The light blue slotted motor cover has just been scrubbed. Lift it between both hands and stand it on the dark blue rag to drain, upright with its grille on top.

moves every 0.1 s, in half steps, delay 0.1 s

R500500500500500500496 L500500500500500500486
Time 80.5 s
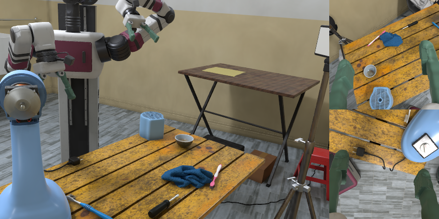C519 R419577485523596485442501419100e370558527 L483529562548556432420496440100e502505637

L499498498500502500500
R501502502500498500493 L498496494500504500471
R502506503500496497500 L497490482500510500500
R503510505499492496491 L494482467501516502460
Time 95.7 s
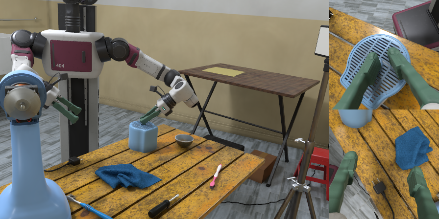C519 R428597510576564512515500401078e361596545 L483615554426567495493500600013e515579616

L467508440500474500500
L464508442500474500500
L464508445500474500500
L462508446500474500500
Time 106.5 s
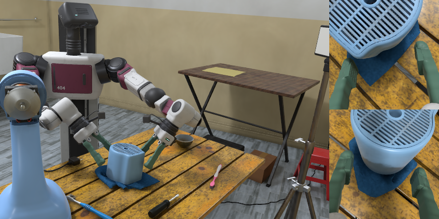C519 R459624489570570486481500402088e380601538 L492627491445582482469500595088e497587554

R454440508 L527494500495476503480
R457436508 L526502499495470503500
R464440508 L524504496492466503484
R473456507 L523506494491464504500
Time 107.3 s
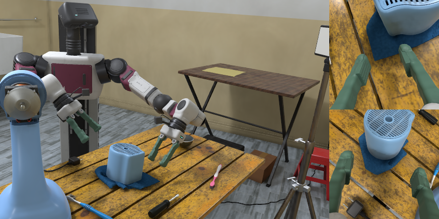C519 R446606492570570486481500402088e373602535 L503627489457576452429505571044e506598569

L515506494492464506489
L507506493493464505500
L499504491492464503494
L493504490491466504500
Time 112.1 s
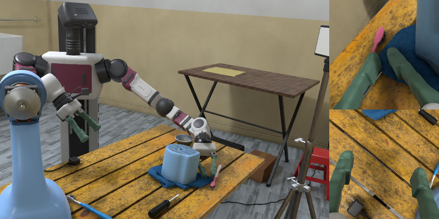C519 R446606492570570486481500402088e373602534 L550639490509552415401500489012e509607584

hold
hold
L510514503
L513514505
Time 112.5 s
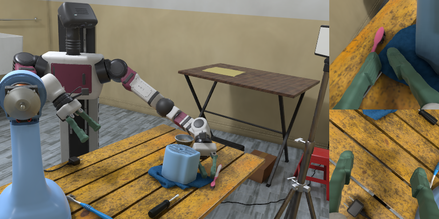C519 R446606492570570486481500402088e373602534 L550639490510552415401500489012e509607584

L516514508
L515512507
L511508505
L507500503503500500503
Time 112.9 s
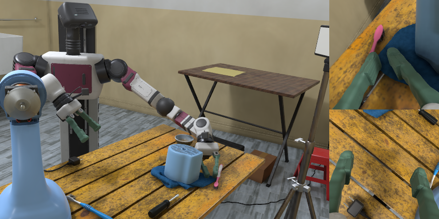C519 R446606492570570486481500402088e373602534 L552639491510552415401500489012e509606583

L502482503
L499462506500500500510
L497442517
L495434528500500500525
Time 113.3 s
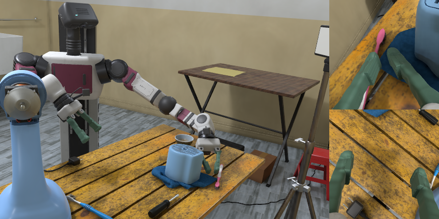C519 R446606492570570487481500402088e373602534 L553634493510553416401500488013e511604586

L495430538
L495430545500502500534
R501500502 L495434548
L493442546500502500534
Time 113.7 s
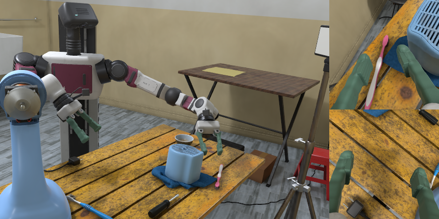C519 R446606492570570487481500402088e373602534 L552619502510553416401500488044e518597598

R500500500 L493452542
L494462533498500501522
L497474524
L499484516
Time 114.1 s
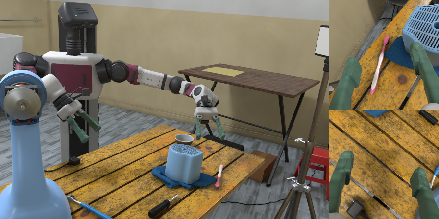C519 R446606492570570487481500402088e373602534 L551609510511553416401500488080e522585610

hold
L498498501
hold
L500500500
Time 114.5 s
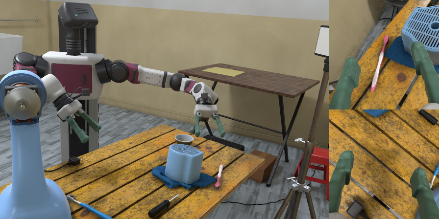C519 R446606492570570487481500402088e373602534 L551607511510553416401500488080e522582613

hold
hold
hold
hold
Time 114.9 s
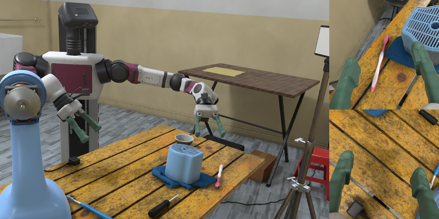C519 R446606492570570486481500402088e373601534 L551608511510553416401500488080e522582613

hold
hold
hold
hold
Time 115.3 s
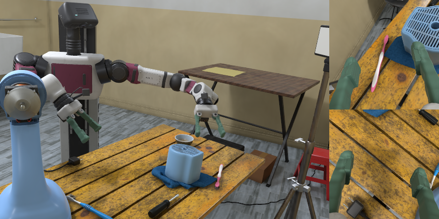C519 R446606492570570487481500402088e373602534 L551608511510553416401500488080e522582613

hold
hold
hold
hold
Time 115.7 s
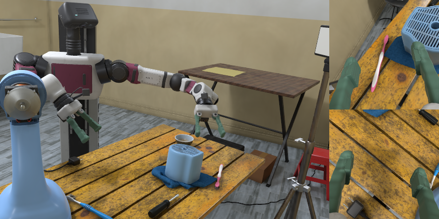C519 R446606492570570487481500402088e373602534 L551608511510553416401500488080e522582613

done
